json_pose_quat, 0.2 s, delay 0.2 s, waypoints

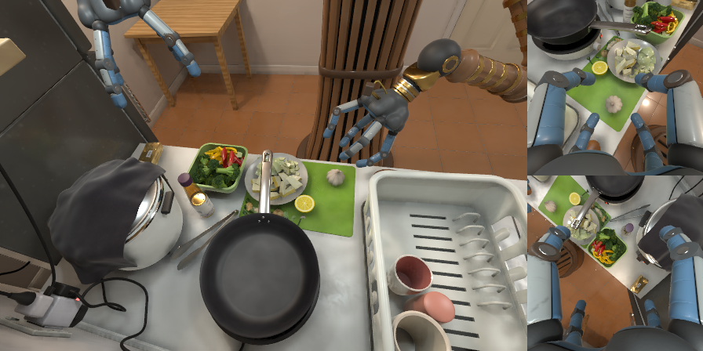R 647 -486 406, 16 15 -98, -3 -99 -15, 195, tips 0 -110 179, 109 0 179, 0 109 179, -109 0 179. L 577 -49 142, 42 -61 -67, -33 -79 51, 101, tips 0 60 179, 61 0 179, 0 -61 179, -61 0 179. Camera 1065 -93 686, -54 -24 -81, -23 96 -13
{"right": {"position": [0.647, -0.486, 0.406], "rotation": [0.075, -0.994, 0.021, -0.078], "gripper": 0.195, "thumb": [0.000, -0.110, 0.179], "index": [0.109, 0.000, 0.179], "middle": [0.000, 0.109, 0.179], "ring": [-0.109, 0.000, 0.179]}, "left": {"position": [0.577, -0.049, 0.142], "rotation": [0.309, 0.910, -0.090, 0.263], "gripper": 0.101, "thumb": [0.000, 0.060, 0.179], "index": [0.061, 0.000, 0.179], "middle": [0.000, -0.061, 0.179], "ring": [-0.061, 0.000, 0.179]}}

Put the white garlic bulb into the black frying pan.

{"right": {"position": [0.647, -0.485, 0.407], "rotation": [0.074, -0.994, 0.020, -0.078]}, "left": {"position": [0.588, -0.057, 0.116], "rotation": [0.317, 0.906, -0.081, 0.268], "gripper": 0.102}}
